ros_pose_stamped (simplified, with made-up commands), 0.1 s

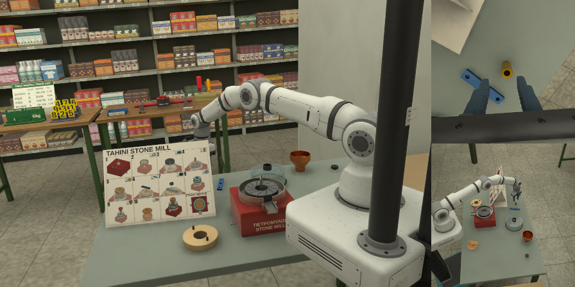R 792 96 83, 0 0 -100, 98 17 0, 40. Base. Camera -403 692 648, 83 -46 -32, -50 -86 -8
pose: {position: {x: 0.7925, y: 0.0965, z: 0.0829}, orientation: {x: -0.643, y: -0.766, z: 0.000, w: 0.003}}
gripper: {position: 0.0397}
base: {forward: 0.0000, left: 0.0000, turn_left: 0.000}

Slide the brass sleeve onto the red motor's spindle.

pose: {position: {x: 0.7969, y: 0.0986, z: 0.0816}, orientation: {x: -0.643, y: -0.766, z: -0.003, w: 0.001}}
base: {forward: -0.0001, left: 0.0000, turn_left: 0.000}
